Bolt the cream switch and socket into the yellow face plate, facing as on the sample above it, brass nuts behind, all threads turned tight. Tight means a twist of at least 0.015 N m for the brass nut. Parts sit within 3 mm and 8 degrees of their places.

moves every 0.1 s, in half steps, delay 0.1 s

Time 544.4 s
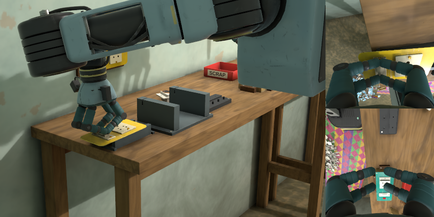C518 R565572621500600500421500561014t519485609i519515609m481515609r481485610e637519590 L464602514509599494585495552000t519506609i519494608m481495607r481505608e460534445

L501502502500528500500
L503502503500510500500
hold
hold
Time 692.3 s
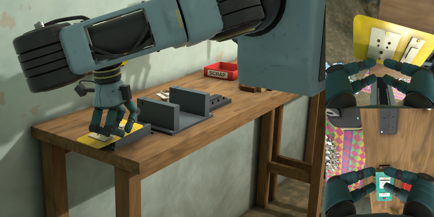C518 R565572621500600500421500561014t519485609i519515609m481515609r481485610e637518590 L475600510516599504517494598012t519514609i519486609m481486609r481514609e461538436

L500502524492354492500e504504470
L495500524492354492500e503502472
L492500521494354492500e504502470
L488502518494354492500e504504470
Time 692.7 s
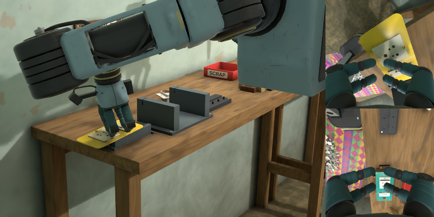C518 R565572621500600500421500561014t519485609i519515609m481515609r481485610e637518590 L475600514514598511449498586012t519514609i519486609m481486609r481514609e461540435

L484502514494354492500
L481502511494354492500
L481502506494354492500
L481502502494354492500
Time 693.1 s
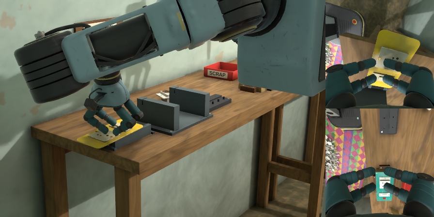C518 R565572621500600500421500561014t519485609i519515609m481515609r481485610e637518590 L472600516507598516402503522012t519514609i519486609m481486609r481514609e462541434

L481502497494354492500
L482502493494352492500
L484502489492352492500
L487504486492358492500
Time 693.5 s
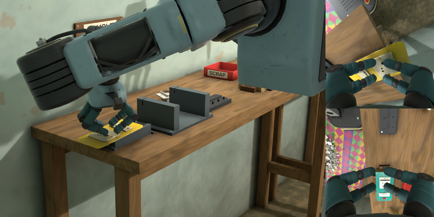C518 R565572621500600500421500561014t519485609i519515609m481515609r481485610e637518590 L468600515498599515418507444012t519514609i519486609m481486609r481514609e463544434

L493508488496388495500e505504481
L496514491497422497500
L500512496499456498500
hold
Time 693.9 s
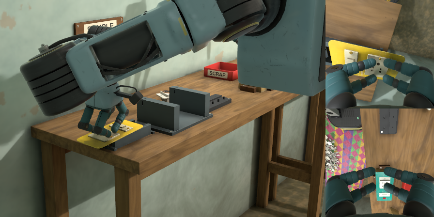C518 R565572621500600500421500561014t519485609i519515609m481515609r481485610e637518590 L466601513494599510464507407012t519514609i519486609m481486609r481514609e464545435

hold
hold
hold
hold
Lt500495500i500505500m500505500r500496500
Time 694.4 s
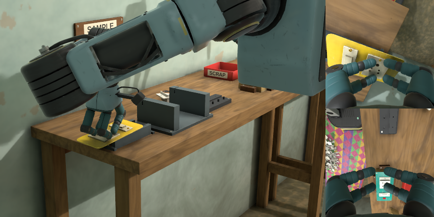C518 R565572621500600500421500561014t519485609i519515609m481515609r481485610e637518590 L466602513494599509469507405012t519514609i519486609m481486609r481514609e464546435

hold
Li500505500m500505500r500496500
Lt500495500i500505500m500505500r500496500
Lt500495500i500505500m500505500r500496500
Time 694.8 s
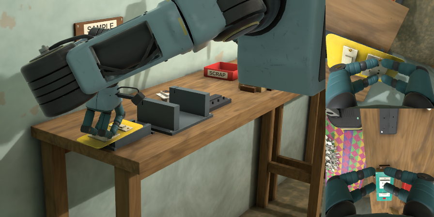C518 R565572621500600500421500561014t519485609i519515609m481515609r481485610e637518590 L466602513494599509469507405003t519509609i519491609m481491609r481510609e464546435

Li500505500r500496500
Lt500499500i500502500m500501500
Lt500499499i500502498m500502498r500499499
hold
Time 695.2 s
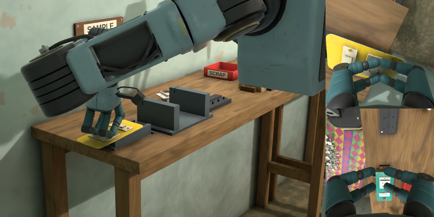C518 R565572621500600500421500561014t519485609i519515609m481515609r481485610e637518590 L466602513494599509469507405000t519507609i519493609m481494610r481507609e464546435

Lt500498499i500503498m500503498r500498499
Lt500498499r500498499
hold
hold
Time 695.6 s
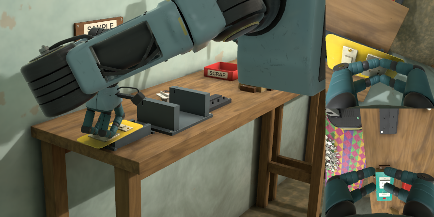C518 R565572621500600500421500561014t519485609i519515609m481515609r481485610e637518590 L466602513494599509469507405000t519506609i519494609m481494609r481507609e464546435

Lt500496497i500505496m500505496r500495496
Lt500492494i500512491m500512491r500489491
Lt500488490i500517484m500517484r500484485
Lr500484486
L503502503
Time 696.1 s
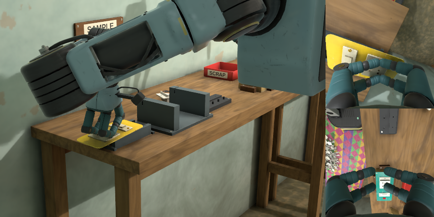C518 R565572621500600500421500561014t519485609i519515609m481515609r481485610e637518590 L466602513494599509469507405000t519506609i519494609m481496608r481506608e464546435

Lm500515486
L504502505
hold
hold
L508502509501526502500
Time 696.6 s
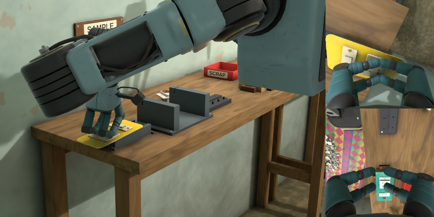C518 R565572621500600500421500561014t519485609i519515609m481515609r481485610e637518590 L466602513494599509469507405000t519506609i519494609m481496608r481506607e464546435

L511502515502554504500
L514502518502576505500
L515502520502584505500
L517502519504586505500
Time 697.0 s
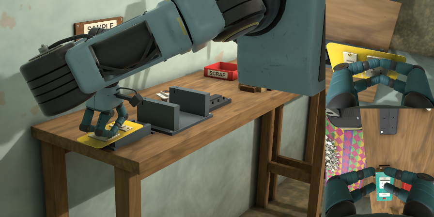C518 R565572621500600500421500561014t519485609i519515609m481515609r481485610e637518590 L467602514495599512439507421000t519506609i519494609m481496608r481506607e463545435

L518502516504584505500
L515502513503560503500
hold
L508502509500514500500
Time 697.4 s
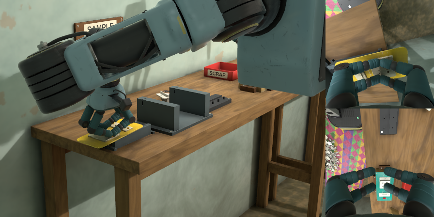C518 R565572621500600500421500561014t519485609i519515609m481515609r481485610e637518590 L468602515498599515416507447000t519506609i519494609m481496608r481506607e463544435

L508502508500506500500
hold
hold
hold
